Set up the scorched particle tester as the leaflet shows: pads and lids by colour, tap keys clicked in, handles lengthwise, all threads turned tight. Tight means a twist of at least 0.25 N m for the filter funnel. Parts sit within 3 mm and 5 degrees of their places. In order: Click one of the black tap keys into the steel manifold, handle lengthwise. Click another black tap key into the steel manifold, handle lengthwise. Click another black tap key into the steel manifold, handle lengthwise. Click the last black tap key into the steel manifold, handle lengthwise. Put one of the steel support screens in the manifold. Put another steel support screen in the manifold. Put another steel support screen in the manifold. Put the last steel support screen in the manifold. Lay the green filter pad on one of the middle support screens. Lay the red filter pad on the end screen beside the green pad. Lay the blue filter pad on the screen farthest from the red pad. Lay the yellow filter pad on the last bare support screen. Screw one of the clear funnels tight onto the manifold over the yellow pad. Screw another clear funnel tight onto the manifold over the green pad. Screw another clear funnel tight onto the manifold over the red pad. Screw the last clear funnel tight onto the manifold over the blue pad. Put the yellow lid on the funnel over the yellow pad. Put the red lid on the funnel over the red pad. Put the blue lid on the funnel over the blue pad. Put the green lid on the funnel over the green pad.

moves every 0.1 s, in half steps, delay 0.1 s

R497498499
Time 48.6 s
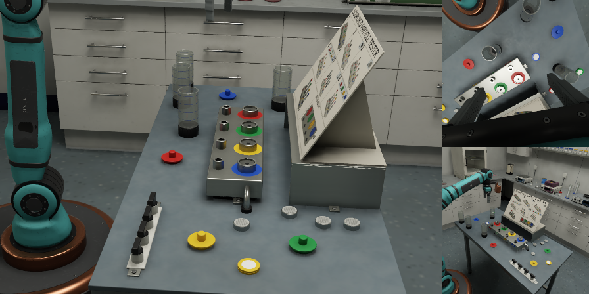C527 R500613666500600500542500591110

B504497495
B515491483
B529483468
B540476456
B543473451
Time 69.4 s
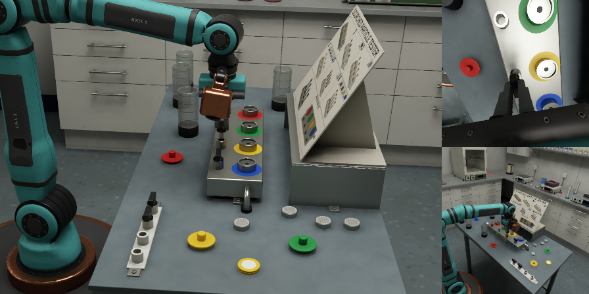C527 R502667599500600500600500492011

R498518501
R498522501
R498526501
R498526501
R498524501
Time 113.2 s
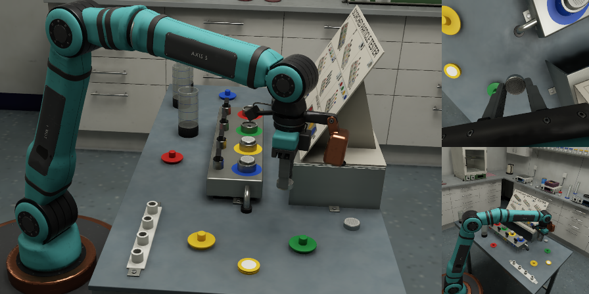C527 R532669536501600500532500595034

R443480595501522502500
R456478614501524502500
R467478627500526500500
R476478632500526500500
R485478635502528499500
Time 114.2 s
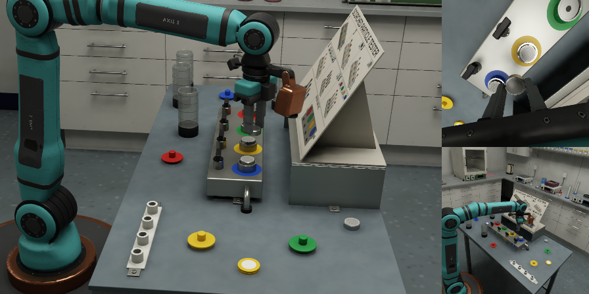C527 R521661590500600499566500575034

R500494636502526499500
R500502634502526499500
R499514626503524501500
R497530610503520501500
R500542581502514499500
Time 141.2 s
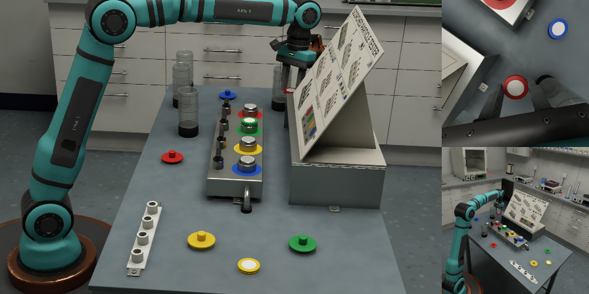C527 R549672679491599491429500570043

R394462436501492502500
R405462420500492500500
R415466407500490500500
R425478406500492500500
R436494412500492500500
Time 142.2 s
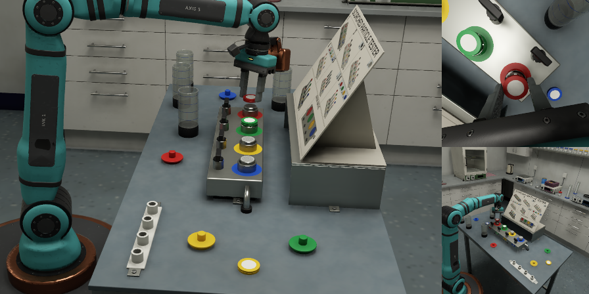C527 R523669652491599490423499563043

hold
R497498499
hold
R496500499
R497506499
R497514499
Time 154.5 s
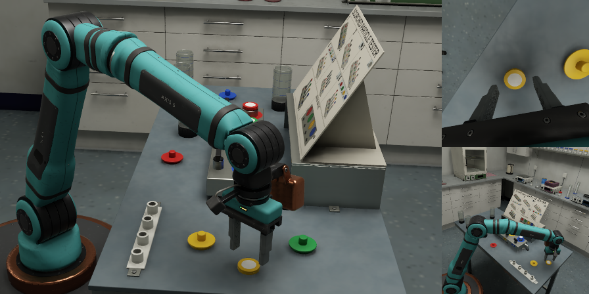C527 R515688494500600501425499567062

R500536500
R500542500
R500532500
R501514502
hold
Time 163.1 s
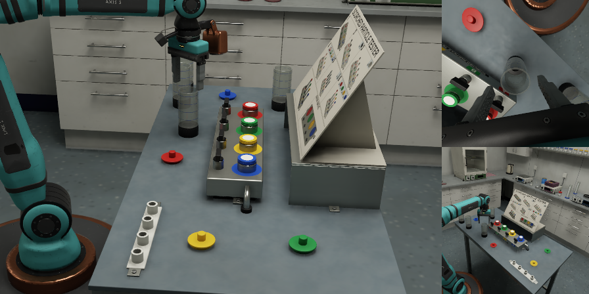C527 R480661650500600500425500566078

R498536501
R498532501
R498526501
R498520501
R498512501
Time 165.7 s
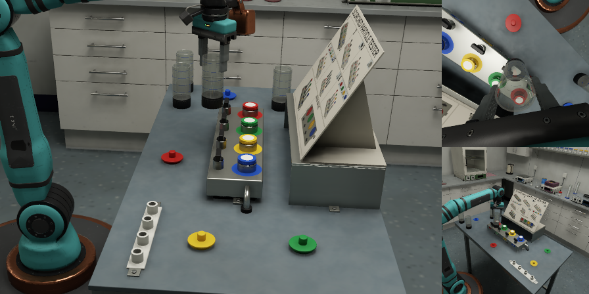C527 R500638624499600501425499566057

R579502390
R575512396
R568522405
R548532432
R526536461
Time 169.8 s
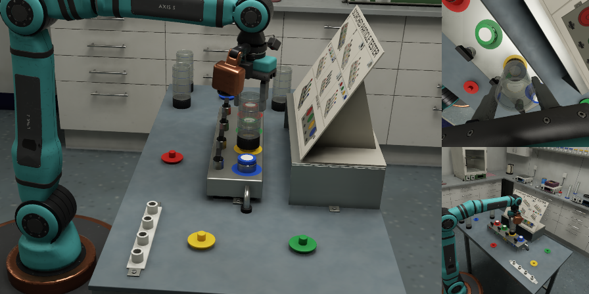C527 R519653597500600500575500434057

R498500501500624500500
R500500500500606500500
R500500500501570502500
hold
hold
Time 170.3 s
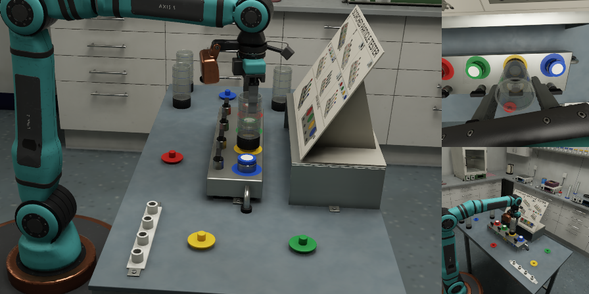C527 R519653598500600500506500400057

hold
hold
R500500500501502502513
hold
hold
R496498501500500500500
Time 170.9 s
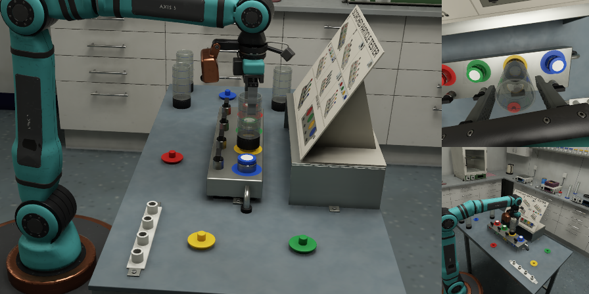C527 R520653597499600500503500400070

R496496501500474500500
R496496501500430500500
R498496501500392500500
R497498499500372500500
R496498499500366500500
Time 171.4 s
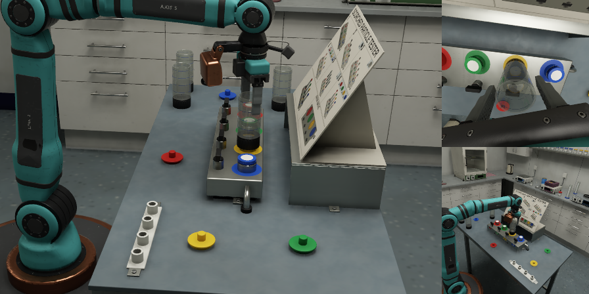C527 R520653598499600500545500411070

R496498499500364500500
R496498501500364500500
R498498501500364500500
R498498501500364500500
R497496499501364497500
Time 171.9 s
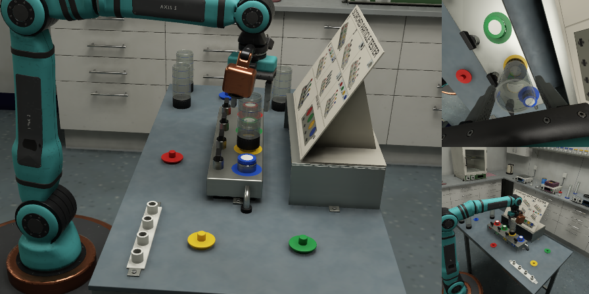C527 R519653598499600500600501495070

R497496499501366497500
R497496499500366500500
R498498501500366500500
R498498501500364500500
R496498501502364499500
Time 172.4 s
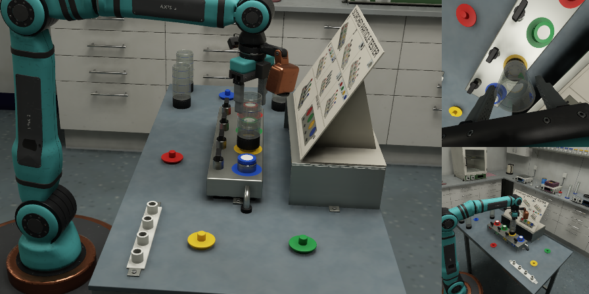C527 R520653598499600500555501584070

R496498499502364499500
R497498499502364499500
R497498499500364500500
R498496501500366500500
R498496501500366500500
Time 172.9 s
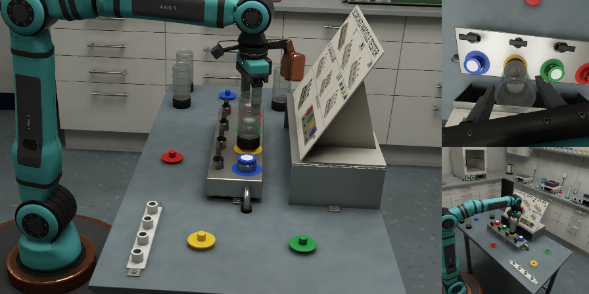C527 R519653598500600500455500589070

R498496501502364499500
R497498499502364499500
R497498499500364500500
R497498499500366500500
R498498501500366500500
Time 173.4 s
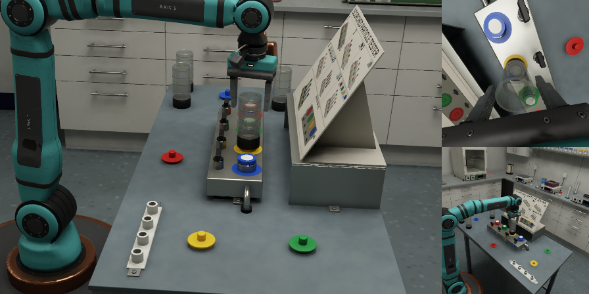C527 R519653598500600500400500506070

R498498501501366502500
R498498501501390502500
R497498499500434500500
R496498499500474500500
R496496499
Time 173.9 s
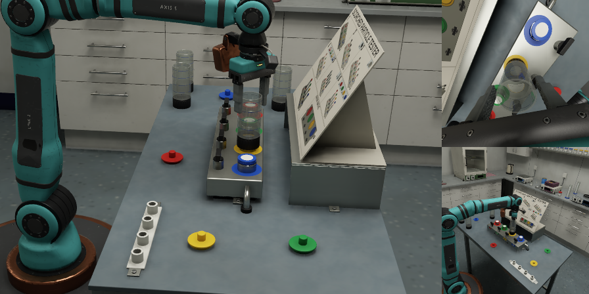C527 R520653598500600500426500432070

hold
hold
R498498501500500500460
R498498501500500500460
R498498501500500500460
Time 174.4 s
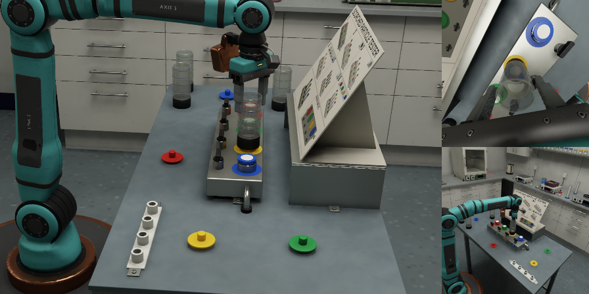C527 R519653597499600500427500432057

R498498501500500500490
R498498501500514500490
R498498501500536500490
R498498501500568500500
R498498501500600500500
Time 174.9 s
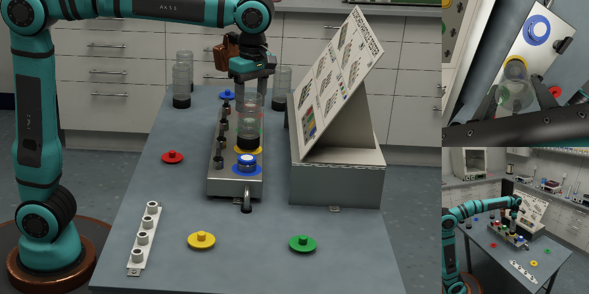C527 R519653597499600500415500447057

R498498501500622500500
R498498501500632500500
R498498501500636500500
R499498503500636500500
R499498503500636500500
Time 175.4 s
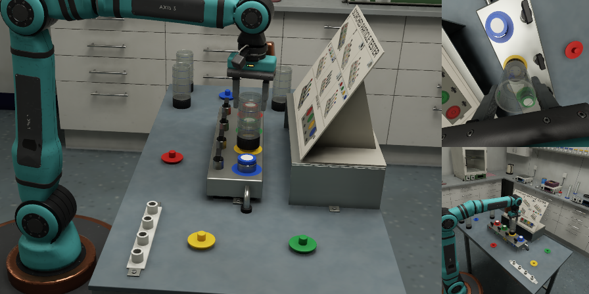C527 R519653597500600500409500541057

R499498503500636500500
R500498500500636500500
R500498500500638500500
R500498500498638501500
R500498500498638501500
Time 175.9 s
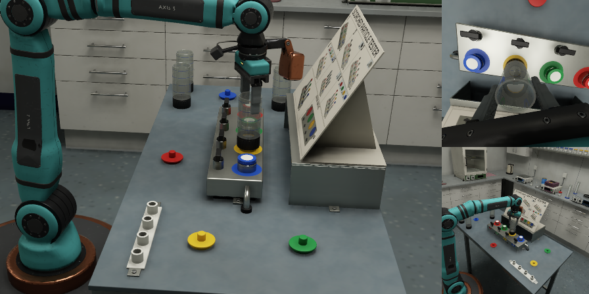C527 R519653598500600500489500599057

R500498500498636501500
R500498500498636501500
R500498500500636500500
R500498500500636500500
R500498500500636500500
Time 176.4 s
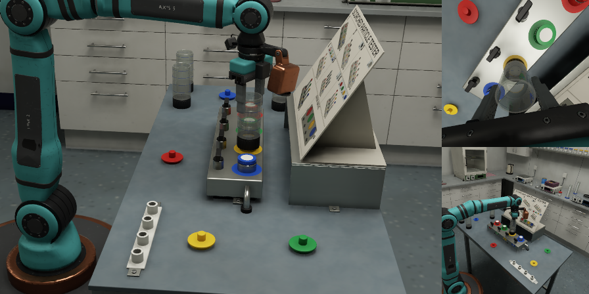C527 R519653598500600500581500559057

R500498500500636500500
R500498500500638500500
R500498500500638500500
R498498501500636500500
R498498501500636500500
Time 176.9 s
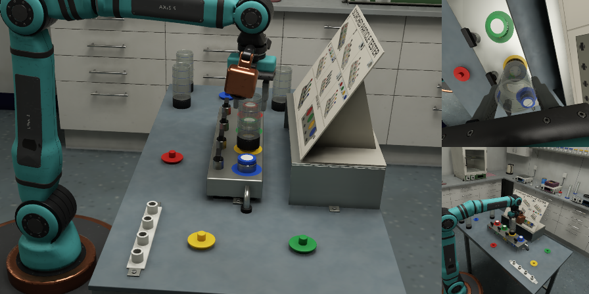C527 R519653598500600499592500460057

R498498501500636500500
R498498501500636500500
R498498501500624500500
R498498501500602500500
R498498501500568500500
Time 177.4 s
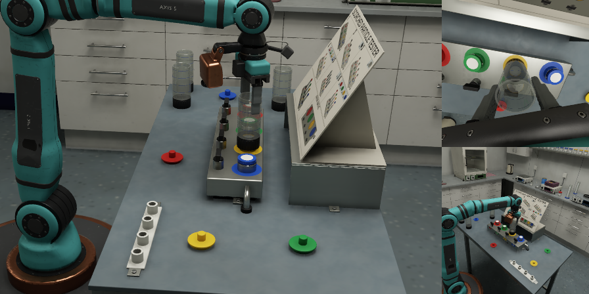C527 R519653598500600500518500402057

R498498501500536500500
hold
hold
hold
R498496501500500500514
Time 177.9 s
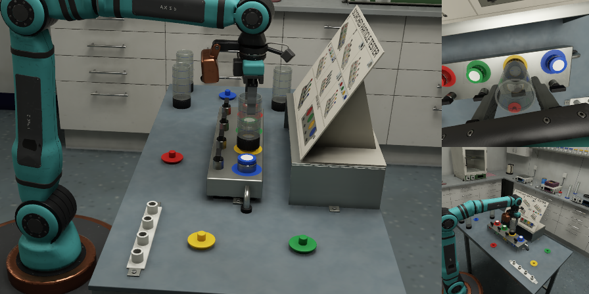C527 R519653598499600500502500400057

hold
hold
hold
R497498499500496500500
R497498499500476500500
R497498499500450500500
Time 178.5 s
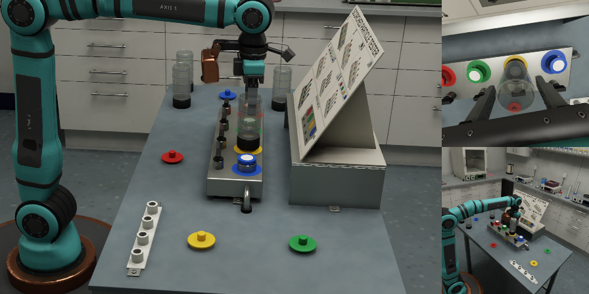C527 R520653598499600500506500400071

R496498501500414500500
R496498501500388500500
R496498501500370500500
R497498499500366500500
R497496499500364500500
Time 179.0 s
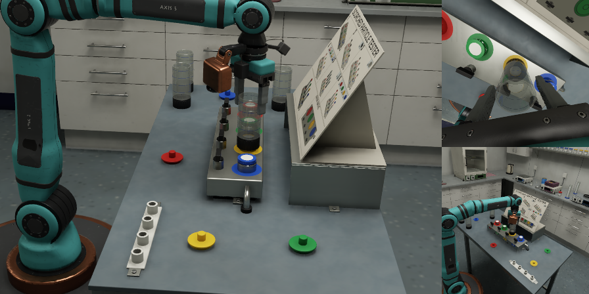C527 R519653598499600500578500437071

R497496499500364500500
R498496501500364500500
R498498501500364500500
R498498501502366499500
R497498499502366499500
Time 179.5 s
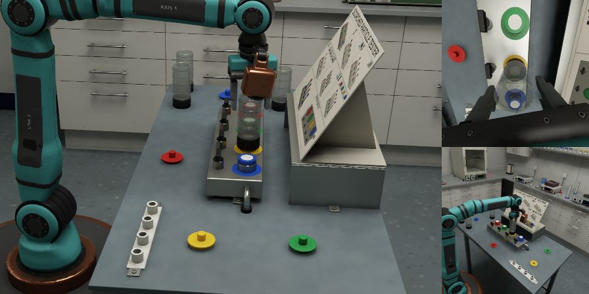C527 R520653598499600500593501536071

R496498499502366499500
R496498499499364498500
R496498501499364498500
R498496501499364498500
R498496501500364500500
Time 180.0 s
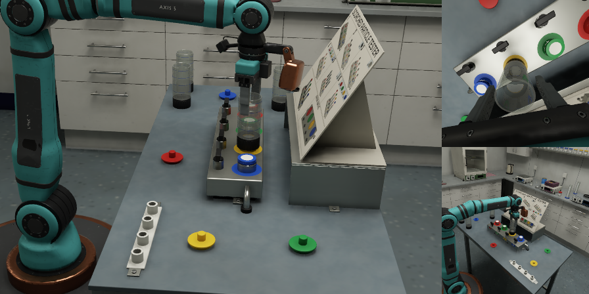C527 R519653598500600499516501599071

R497498499502364499500
R497498499503364501500
R497498499500366500500
R498498501500366500500
R498496501500366500500
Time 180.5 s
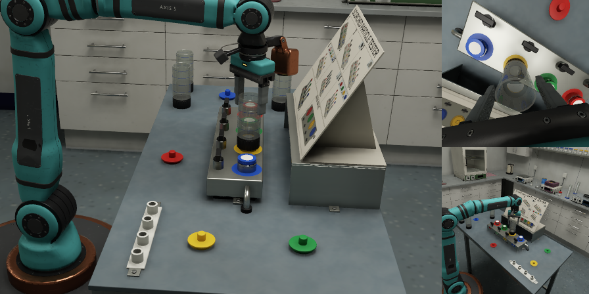C527 R519653598500600500423500564071

R497496499501364502500
R497498499501364502500
R497498499500364500500
R498498501502368499500
R498496501500388500500
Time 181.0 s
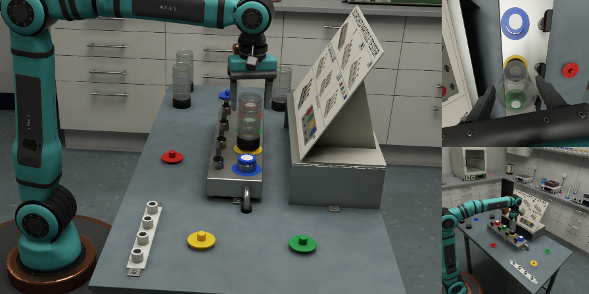C527 R519653598500600500406500465071

R498498501500414500500
R497498499500448500500
hold
hold
hold
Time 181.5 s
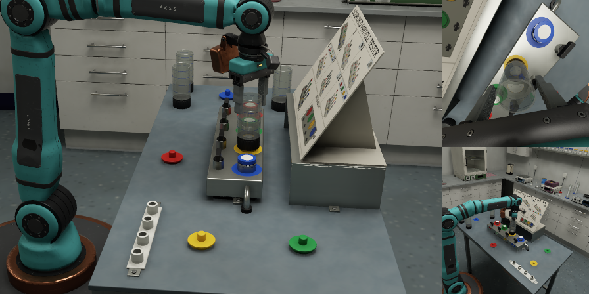C527 R519653598500600500427500431071

hold
R496498501500500500460
R496498501500500500460
R498496501500500500460
R498496501500500500460
R498496501500500500490
R498496501500500500490
R498496501500514500490
R498496501500536500500
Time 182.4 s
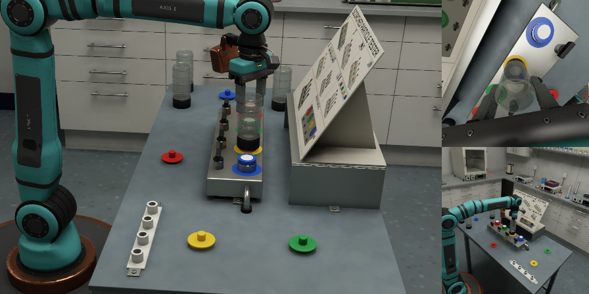C527 R519653598500600500427500431057

R498496501500568500500
R498496501500600500500
R498496501500622500500
R498496501500632500500
R498496501500634500500
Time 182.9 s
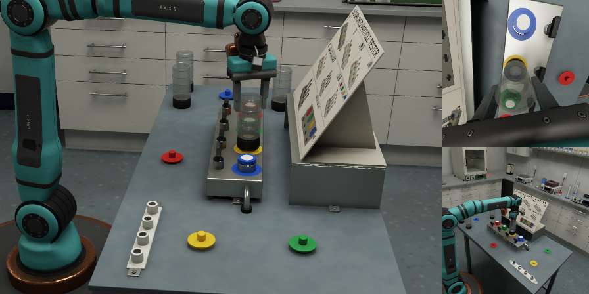C527 R519653598500600500401500490057

R498496501500636500500
R498496501500636500500
R498496501500636500500
R498496501500636500500
R500496500500636500500
